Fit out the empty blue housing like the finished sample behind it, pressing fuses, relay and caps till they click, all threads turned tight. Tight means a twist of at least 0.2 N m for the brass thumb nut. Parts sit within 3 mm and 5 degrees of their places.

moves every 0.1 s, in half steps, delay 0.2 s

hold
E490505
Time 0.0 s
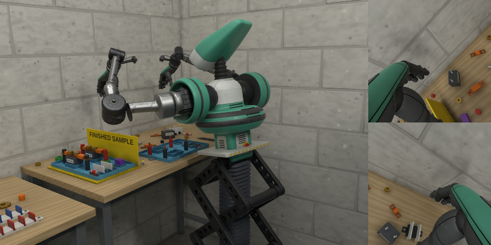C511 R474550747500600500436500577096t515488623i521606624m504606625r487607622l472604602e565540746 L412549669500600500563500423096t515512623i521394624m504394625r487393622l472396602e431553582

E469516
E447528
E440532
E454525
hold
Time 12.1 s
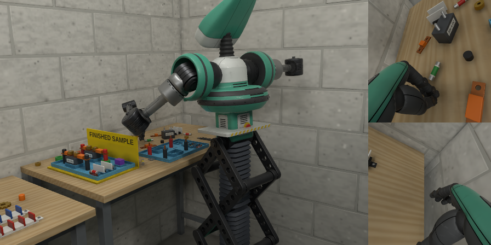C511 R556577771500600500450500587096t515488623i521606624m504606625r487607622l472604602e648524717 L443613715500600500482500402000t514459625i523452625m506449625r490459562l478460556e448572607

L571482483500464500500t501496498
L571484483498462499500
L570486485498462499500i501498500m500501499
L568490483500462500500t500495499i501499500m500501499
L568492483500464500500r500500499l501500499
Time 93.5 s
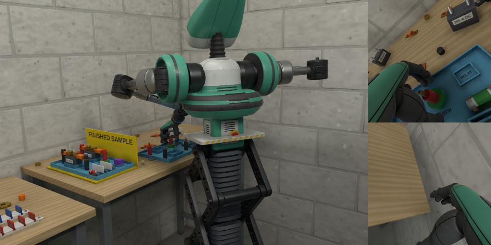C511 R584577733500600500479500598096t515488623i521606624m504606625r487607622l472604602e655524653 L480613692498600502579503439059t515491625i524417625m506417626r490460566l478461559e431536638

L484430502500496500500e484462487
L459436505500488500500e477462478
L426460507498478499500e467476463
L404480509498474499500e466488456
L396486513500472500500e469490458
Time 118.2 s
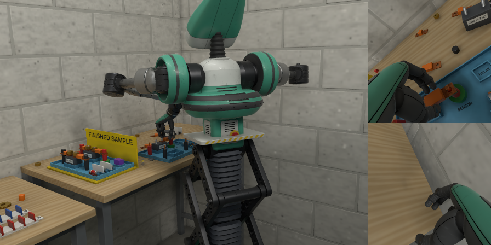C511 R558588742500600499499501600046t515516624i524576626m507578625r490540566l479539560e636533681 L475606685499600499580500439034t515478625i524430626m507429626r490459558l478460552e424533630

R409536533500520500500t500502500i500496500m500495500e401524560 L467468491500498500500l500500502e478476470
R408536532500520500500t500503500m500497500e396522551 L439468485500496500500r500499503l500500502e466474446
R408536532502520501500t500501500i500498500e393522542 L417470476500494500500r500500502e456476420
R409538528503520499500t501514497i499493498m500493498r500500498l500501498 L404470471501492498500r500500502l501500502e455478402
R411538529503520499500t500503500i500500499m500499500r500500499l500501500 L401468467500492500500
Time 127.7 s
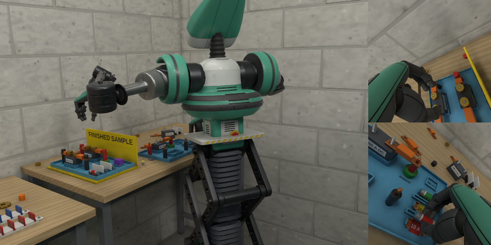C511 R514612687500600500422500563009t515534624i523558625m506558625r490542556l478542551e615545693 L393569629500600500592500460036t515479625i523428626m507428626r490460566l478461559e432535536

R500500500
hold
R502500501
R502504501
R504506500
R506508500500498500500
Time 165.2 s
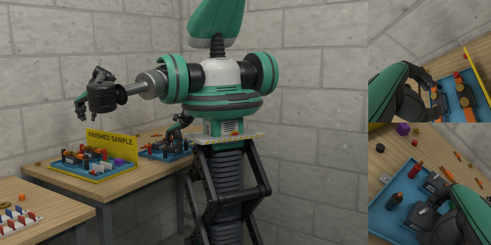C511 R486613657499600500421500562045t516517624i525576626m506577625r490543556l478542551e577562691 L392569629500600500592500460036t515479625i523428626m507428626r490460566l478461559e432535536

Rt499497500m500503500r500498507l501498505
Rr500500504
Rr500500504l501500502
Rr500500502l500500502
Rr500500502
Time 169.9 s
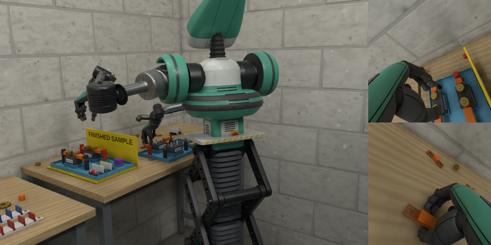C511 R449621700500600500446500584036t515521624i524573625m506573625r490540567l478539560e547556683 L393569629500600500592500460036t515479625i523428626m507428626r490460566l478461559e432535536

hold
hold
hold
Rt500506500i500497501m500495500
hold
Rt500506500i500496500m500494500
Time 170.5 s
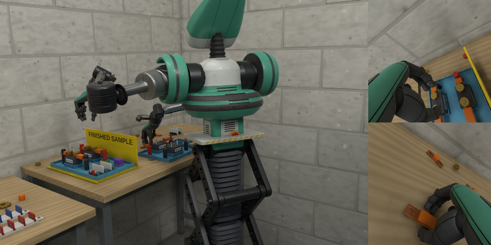C511 R449621700500600500446500584035t515522625i524572625m506572626r490540567l478539560e547556683 L393569629500600500592500460036t515479625i523428626m507428626r490460566l478461559e432535536

Rt500506500i500494500m500494500
Rt500505500i500494500m500494500
Rt500506500i500495500m500494500
Rt500501500i500494500m500499500
R500500500t500501499i500494500m500500499
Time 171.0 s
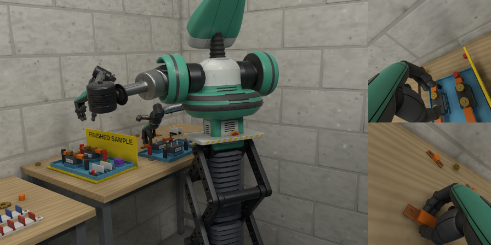C511 R449621700500600500446500584021t515528625i524564626m507563626r490540567l478539560e547556683 L393569629500600500592500460036t515479625i523428626m507428626r490460566l478461559e432535536

Rt500507498i500498499m500496498r500500499l500500499
Rt501516496i499496498m499492497r500500497l500500498
Rt502523493i498492497m499489496l501500497
Rt502524493i498490497m499489496r500500497
Rr500500497l501501497
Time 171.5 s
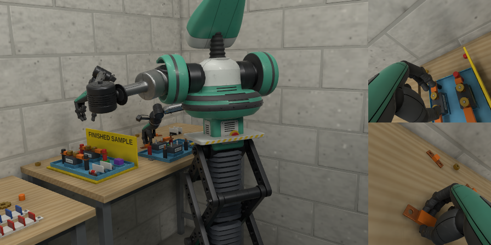C511 R449621700500600500446500584018t515529625i524563626m506562625r490540564l478539558e547556683 L392569629500600500592500460036t515479625i523428626m507428626r490460566l478461559e432535536

Rt502522493r500500497
Rr500500497l500500498
Rr500500497l500500498
hold
Rr500501497l500501498
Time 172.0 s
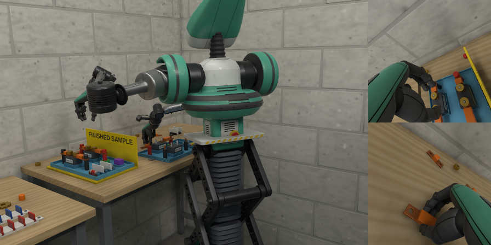C511 R449621700500600500446500584018t515530625i523563626m506562626r490540559l479540554e547556683 L392569629500600500592500460036t515479625i523428626m507428626r490460566l478461559e432535536

R503492499
R508478497500498500500
R520462488500496500500m500488495r500501499l500501498
R536450475500492500500
R550444466499488502500
R559440459500486500500r499501499
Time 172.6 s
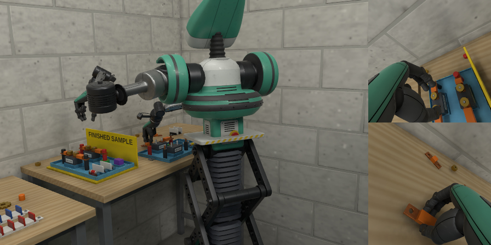C511 R452616698500600500444500583018t515530625i523563626m507562626r490541557l478542551e552554687 L392569629500600500592500460036t515479625i523428626m507428626r490460566l478461559e432535536

R565440455500486500500
R569442452498486499500
R571448451498484499500e564488523
R574454448499484497500
R577464447499484497500
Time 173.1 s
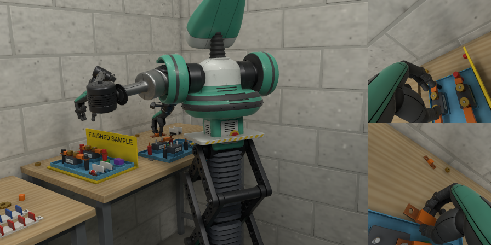C511 R468601687498600500435499576018t515530625i523563626m507562626r489542556l478542551e569549696 L392569629500600500592500460036t515479625i523428626m507428626r490460566l478461559e432535536

R580480446500482500500
R577500447500482500500
R569516452499484497500
R554524461499488497500
R536524474498492499500
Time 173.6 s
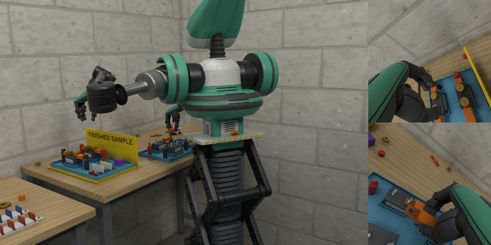C511 R490596672498600501423498564018t515530625i523563626m507562626r489542556l478542551e585548698 L393569629500600500592500460036t515479625i523428626m507428626r490460566l478461559e432535536

R521518485498496499500
R509508493
R503500497
hold
hold
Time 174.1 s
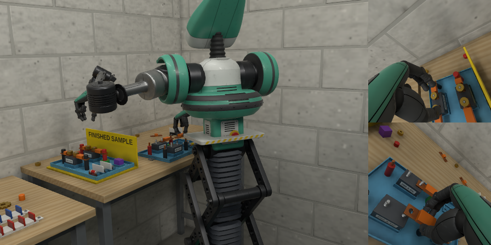C511 R495600668499600500421499561018t515530625i523563626m507562626r489542556l478542551e590549698 L392569629500600500592500460036t515479625i523428626m507428626r490460566l478461559e432535536

R500502500501498498500
R497506501501496496500
R496508500503496497500
R498508499
R500508500
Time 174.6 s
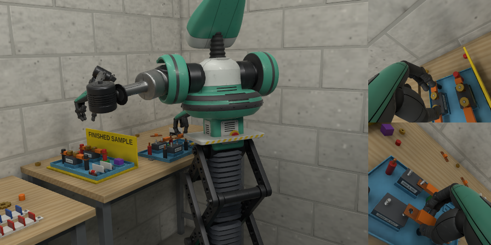C511 R495601668500600501420500559018t515530625i523563626m507562626r489542556l478542551e589549698 L393569629500600500592500460036t515479625i523428626m507428626r490460566l478461559e432535536

R500506500
R500506500
R500506500
R502506501
R502508501
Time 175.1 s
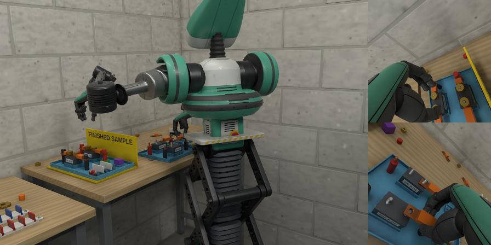C511 R495603668500600501419499559018t515530625i523563626m507562626r489542556l478542551e589550697 L393569629500600500592500460036t515479625i523428626m507428626r490460566l478461559e432535536

R500510500
R500512500
R500512500
R500510500
R500510500
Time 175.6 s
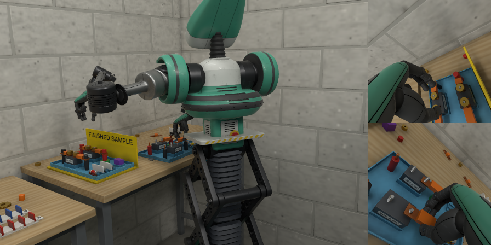C511 R495606668501600501419500559018t515530625i523563626m507562626r489542556l478542551e589551697 L392569629500600500592500460036t515479625i523428626m507428626r490460566l478461559e432535536

R501510498
R501510498
R500504500
hold
hold
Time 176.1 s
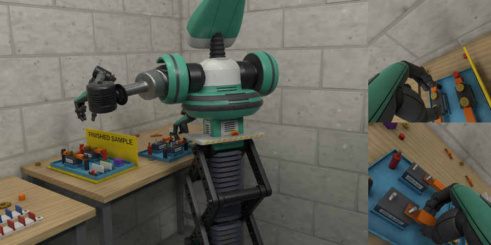C511 R495608668500600501419499559018t515530625i523563626m507562626r489542556l478542551e589552697 L393569629500600500592500460036t515479625i523428626m507428626r490460566l478461559e432535536

Rt501512497i499494498m499493497
Rt500501500i500499500m500499500
Rt500499500i500501500m500501500
Rt500499500i500502500m500502500
Rt500499500i500502500m500502500
Rt500498500i500503500m500503500
Rt500493500i500507500m500507500r500498502l500499501
Rt500493499m500507499r500498506l501498505
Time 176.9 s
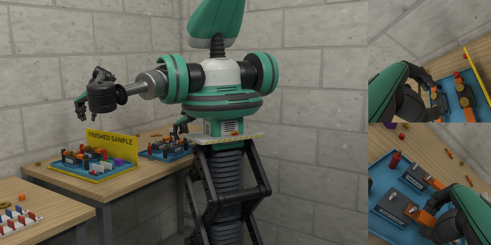C511 R495608668500600501419500559023t515527625i524565626m507565626r489542556l478542551e589552697 L392569629500600500592500460036t515479625i523428626m507428626r490460566l478461559e432535536

Rt500496499l500499504
Rl501498504
Rr501500502l501499504
Rr501500502l501499504
Rr500500502
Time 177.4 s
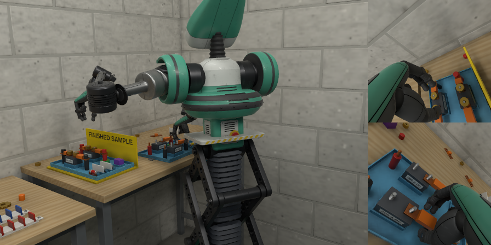C511 R495608668500600501419499559036t515521624i524572626m507572625r490540562l478539556e589552697 L392569629500600500592500460036t515479625i523428626m507428626r490460566l478461559e432535536

Rr500500502
R500496500r500500502l500500501
R500492500r500500502
R500486500
R500480500
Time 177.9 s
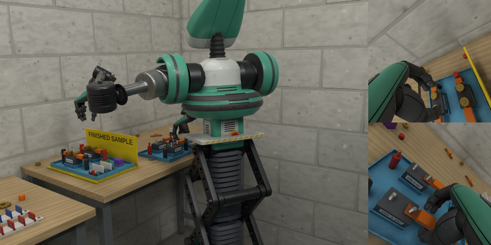C511 R495608668500600501419499559036t515521624i524572626m507572625r490540565l479539560e589552697 L392569629500600500592500460036t515479625i523428626m507428626r490460566l478461559e432535536

R500474500
R500468500
R500466500e499492504
R500466500e499492504
R500474500e499492502
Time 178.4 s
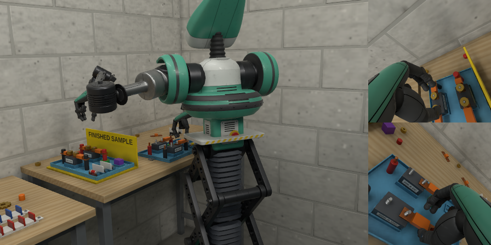C511 R495600668500600502419499559036t515521624i524572626m507572625r490540566l479539560e589549698 L392569629500600500592500460036t515479625i523428626m507428626r490460566l478461559e432535536

R500486500
hold
hold
hold
B500499502
B501498509
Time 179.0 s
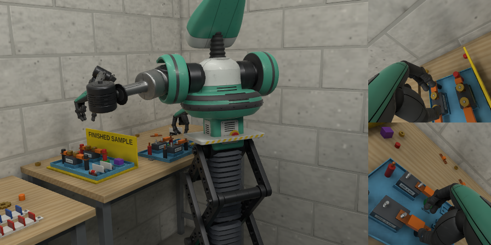C511 R495597668500600502419499559036t515521624i524572626m507572625r490540566l479539560e588548698 L392569629500600500592500460036t515479625i523428626m507428626r490460566l478461559e432535536

B502495520
B504492532
B505489543
B506487553
B507485562
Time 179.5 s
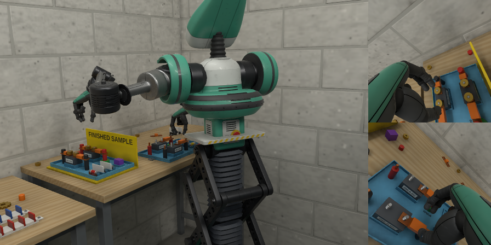C511 R492597667500600502416499554036t515521624i524572626m507572625r490540566l479539560e582548705 L393569621500600500594500466036t515479625i523428626m507428626r490460566l478461559e440535529

B509483569
B509482574
B510481578
B510480580
B510480581
